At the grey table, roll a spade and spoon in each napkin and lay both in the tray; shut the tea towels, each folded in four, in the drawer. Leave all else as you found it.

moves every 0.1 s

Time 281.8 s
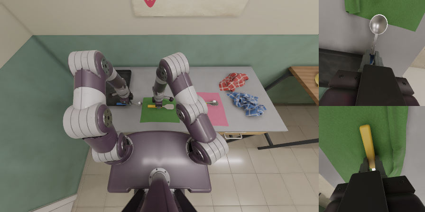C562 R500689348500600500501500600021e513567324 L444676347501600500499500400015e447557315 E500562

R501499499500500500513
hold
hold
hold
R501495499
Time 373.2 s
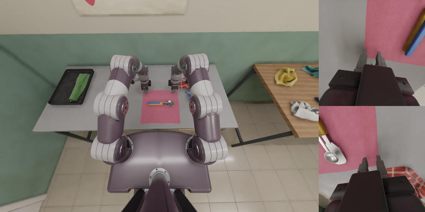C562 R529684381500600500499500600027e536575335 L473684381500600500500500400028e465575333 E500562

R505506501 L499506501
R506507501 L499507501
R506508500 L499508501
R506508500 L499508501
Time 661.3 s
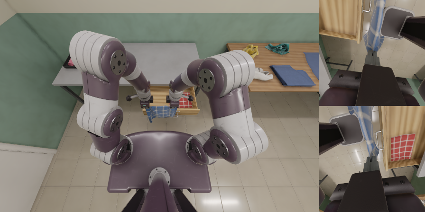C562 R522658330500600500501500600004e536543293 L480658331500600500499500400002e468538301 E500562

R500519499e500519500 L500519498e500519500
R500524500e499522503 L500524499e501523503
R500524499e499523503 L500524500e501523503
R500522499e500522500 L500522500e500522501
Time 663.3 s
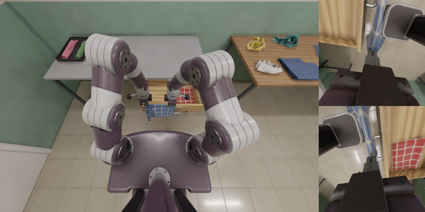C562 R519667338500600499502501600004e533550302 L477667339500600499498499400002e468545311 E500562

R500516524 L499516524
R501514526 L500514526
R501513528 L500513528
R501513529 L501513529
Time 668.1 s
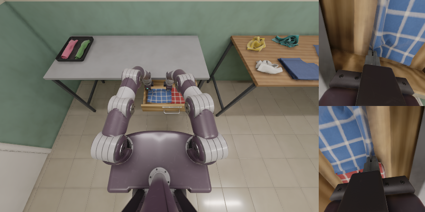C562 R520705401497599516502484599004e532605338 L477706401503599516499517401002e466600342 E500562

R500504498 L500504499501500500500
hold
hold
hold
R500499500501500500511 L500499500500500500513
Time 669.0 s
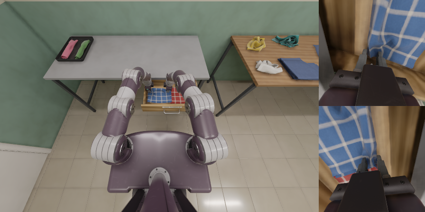C562 R520706401496598520502480598030e532605337 L477706402504598520499521402030e466600342 E500562

R500495506506500501500 L500495505506500499500
R500495507508500501500 L500495507508500499500
R500494507509500501500 L500495507509500499500
R500494507509500502497 L500493507509500499497
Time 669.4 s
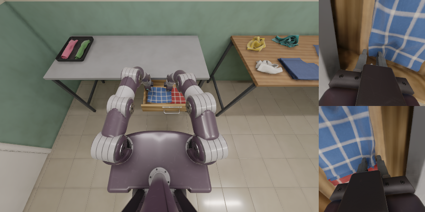C562 R520705405494595531502469595030e533602336 L477705405505595531499531405030e466598341 E500562

R500493507508500502500 L500493507508500499500
R500493506506500501500 L500493506506500499500
R500493505506500501500 L500494504506500499500
R500495503505500501500 L500495503505500499500
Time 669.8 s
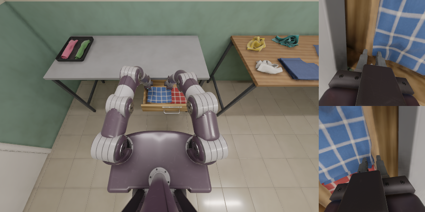C562 R520702408492591541503460591027e534600336 L477702408507591541500541409027e466595341 E500562

R500496501503500500500 L500496501503500499500
L500498499
R500499499
hold
hold
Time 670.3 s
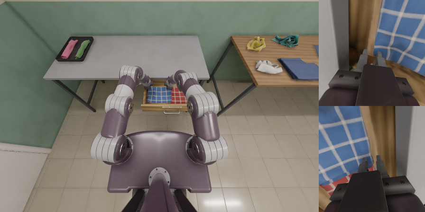C562 R520702408492590543503457590027e534600335 L477701409508590543500543410027e466595341 E500562

hold
R500489492498500500500 L500490492498500500503
R500478485496500500503 L500479484496500501508
R499472479494500499500 L500472479495500501500
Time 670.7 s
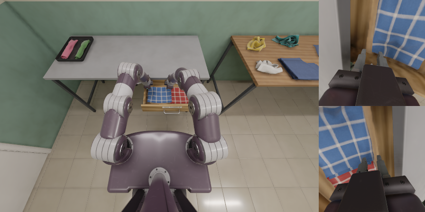C562 R520696404492592540503461592030e534594334 L477696405507592540500540408035e466589340 E500562

R500471475494500499497 L500470476494500501503
R504473473496500499500 L500471477494500501500
R509476472498500499496 L501473478494500501504
R515477470 L502474478494500501500
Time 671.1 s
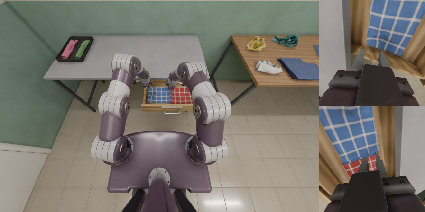C562 R523685393494593536503464593025e534579328 L477684395506595532500532405042e466575335 E500562

R520478468499500498500 L502475478494500501504
R523481468 L502477479494500500500
R523483470499501499495 L502480481495500500504
R521487475498501499500 L502483484495500501500
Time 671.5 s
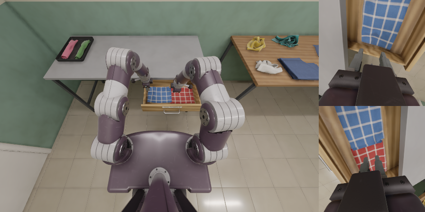C562 R532676380495593535503465594020e539567320 L478675387505597525499525403050e466565330 E500562

R518490480498500498500 L501487488495500501500
R511495488 L500493493496500500500
L500498497
hold
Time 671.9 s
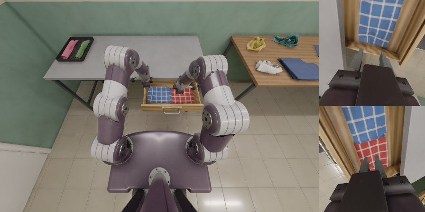C562 R535675376497594534502466594020e541563317 L478672385505598520499520402050e466563328 E500562

R500499499
R501499497500500500493 L500498498500500500506
R505498487499500499500 L498492493499500501500
R511498474497500499495 L496485487498500501511
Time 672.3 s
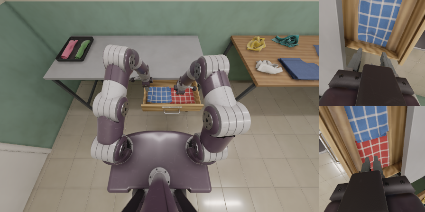C562 R537675372497595533502467595007e542562316 L478670383504598519499519402063e466562327 E500562

R516498463496500499500 L493478480497500501500
R518499457496500498493 L492474475497500501507
R518499457496501498500 L491473473497501501500
R517501459 L490475471497501501512
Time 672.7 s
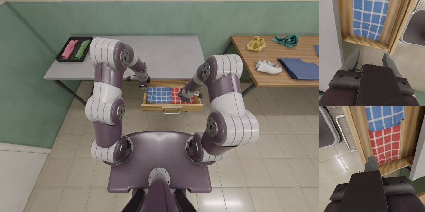C562 R545674355499596528502472596000e545557309 L474659373503599515498515401082e464551320 E500562

R516508462500500499500e508498491 L489478469496500501500
R515516467503500498500e508504501 L488480466495500501512e496489488
R513524474505500498500e507516509 L488483465495500501500
R511531480506500498500e506526515 L488485465495500501500
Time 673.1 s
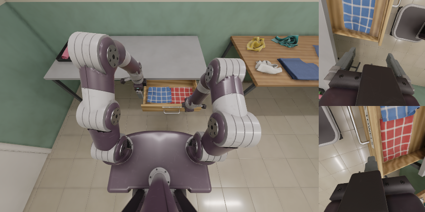C562 R550683342501594533501467594000e549559309 L469651358501600509498509400094e460542309 E500562

R507533490508501498500e504534517 L487488468495500501500e496493487
R504533500510501498500 L487491471495500501500
R503530503511500499500 L488494475495500501500
R502524503511500499500 L490496480495500501500
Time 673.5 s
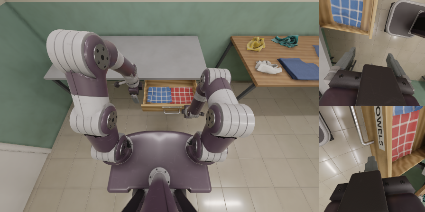C562 R553698342503589546501454589000e551575316 L464648347500600502498502400094e458537302 E500562

R501513502507500499500 L494497489496499500500
hold
R499499500501500500500
hold
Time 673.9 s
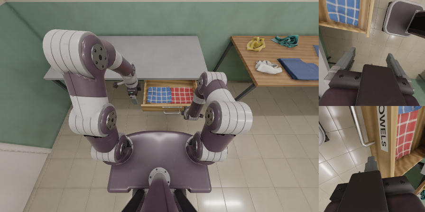C562 R552700342504587550500450587000e551581317 L463648345500600500499500400094e457537301 E500562

hold
R500499505502500500500
R500499510504500500500
R500500515505500500500
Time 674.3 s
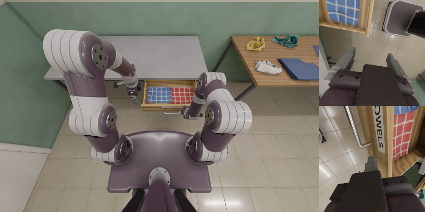C562 R553700345504585553501447585000e551581318 L463648345500600500499500400094e457537301 E500562

R500500519505500500500
R500499522506500500500
R501498526508500499500
R501498531509500499500
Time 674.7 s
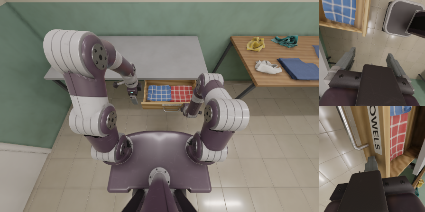C562 R553700355504580560500440580000e551584320 L463648346500600500499500400094e457537302 E500562

R501498535509500500500 L500500500
R501498536509500500500
R501498536510501500500
R501497536510501500500
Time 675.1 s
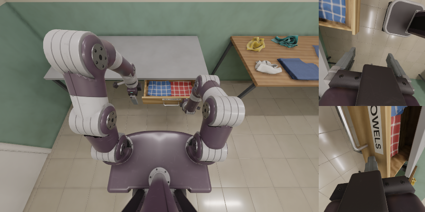C562 R553700369504572570500430572000e550589322 L463648345500600500499500400094e457537301 E500562

R502497537509500500500
R502497538508500500500
R502497539506501500500
R502496540505501500500
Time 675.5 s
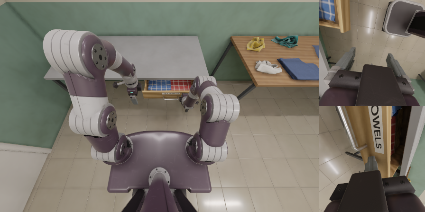C562 R553701384504566575499425566000e550595326 L463648345500600500499500400094e457537301 E500562

R502496541506501500500
R502496541506501500500
R503496538506501500500
R503496534506500500500
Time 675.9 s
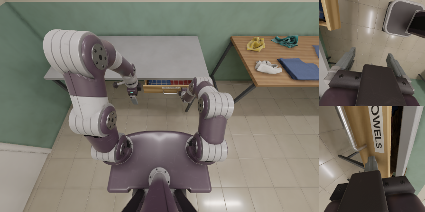C562 R553701400504561579499421561000e550600329 L463648345500600500499500400094e457537301 E500562

R503496530505500500500
R503496525504501501500
R503496521 L500499499
R503496519
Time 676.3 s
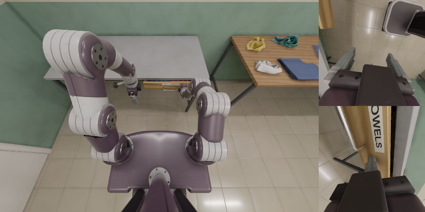C562 R553701409503559581499419559000e550604332 L463648345500600500499500400094e457537301 E500562

R503496517
R502496514
R502496510
R503496507
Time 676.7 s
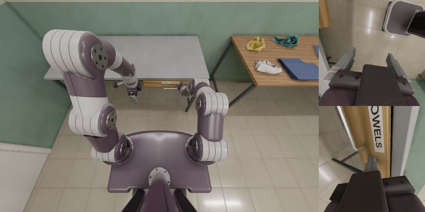C562 R553701413503558581499419558000e550606333 L463648345500600500499500400094e457537301 E500562

hold
hold
R502496505
R502496506
R502496508
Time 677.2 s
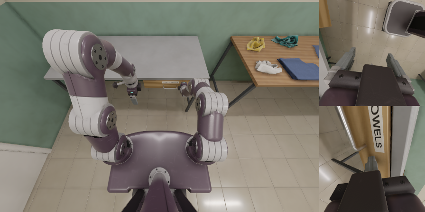C562 R553701414503558581499419558000e550607333 L463648345500600500499500400094e457537301 E500562

R502496508
R502496508
R502496507
hold
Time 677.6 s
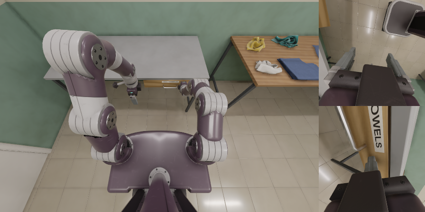C562 R553701416503558581499419558000e550607333 L463648345500600500499500400094e457537301 E500562

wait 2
R502496504
R502496505
R502496507
R502496508
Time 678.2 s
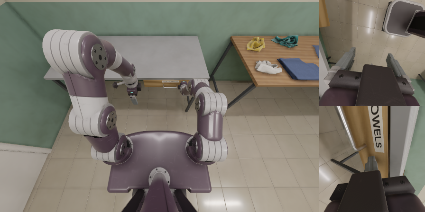C562 R553701416503558581499419558000e550608334 L463648345500600500499500400094e457537301 E500562

R502496508
R502496509
hold
hold
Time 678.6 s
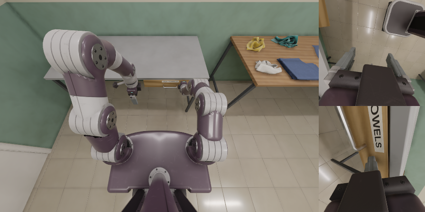C562 R553701417503559581499419559000e550608334 L463648346500600500499500400094e457537302 E500562

R502494499
R502492489501501500500
R501491475499501500500
R500488466498501499517
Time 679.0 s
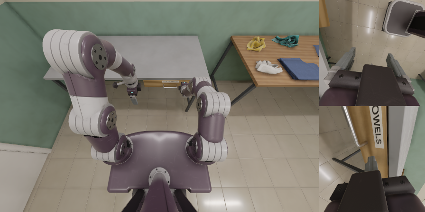C562 R553698409504559581500419559000e550603331 L463648345500600499499499400094e457537300 E500562

R500485462494500500500
R499483462489500501533
R498478461486500501500
R497474460485500501517
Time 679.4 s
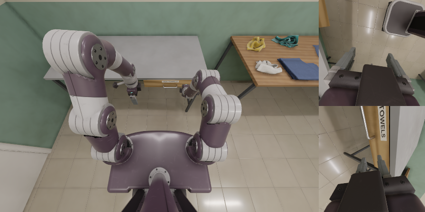C562 R553689393503571570500430571047e550586326 L463648345500600500499500400094e457537301 E500562

R497472461485500501500
R497471462484500500509
R497471464484500500500
R496471465485500501509
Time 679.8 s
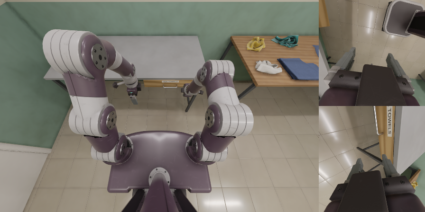C562 R552677377503585553501447585068e549567317 L463648345500600500499500400094e457537301 E500562

R496471465486500501500
R497472468486500501508e499466483 Le500500499
R497477475489500501500e499468497 Le500501499
R498483483492500500500e500473508 Le500501498
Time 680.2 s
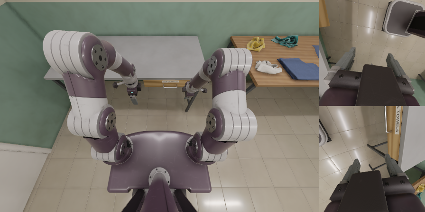C562 R550666366502592538501462592076e549553311 L463648345500600500499500400094e457537301 E500562

R499488486493500500500
R498489486493500501500
R498488485494500500509
R499483481491500500500
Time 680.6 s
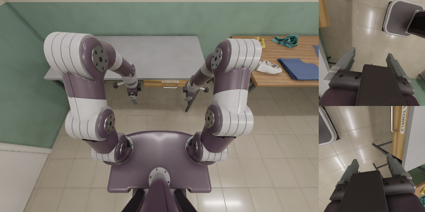C562 R550661359501596529501471596085e548546309 L463648345500600500499500400094e457538300 E500562

R498479477488500500509
R498480479486500500500
R498484483486500501500
R499491490491500501500
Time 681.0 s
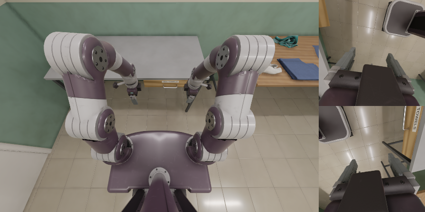C562 R549653352500599510501490599094e548541304 L463648345500600500499500400094e457538300 E500562

hold
hold
hold
hold
